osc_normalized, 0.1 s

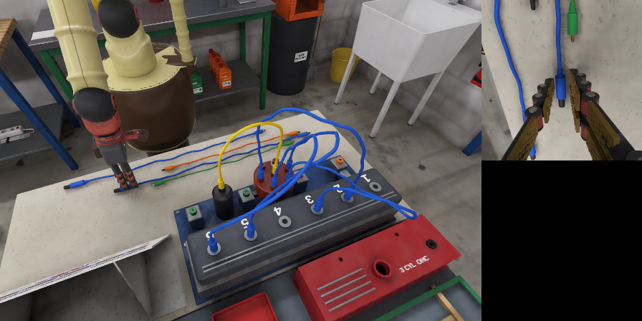R 502 77 41, 3 -8 -100, 92 38 0, 22. Base. Camera 949 444 659, -65 -3 -76, -2 100 -2

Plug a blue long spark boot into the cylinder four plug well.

[0.001, -0.002, -0.032, 0.000, 0.005, 0.000, 0.44, 0.000, 0.000, 0.000]
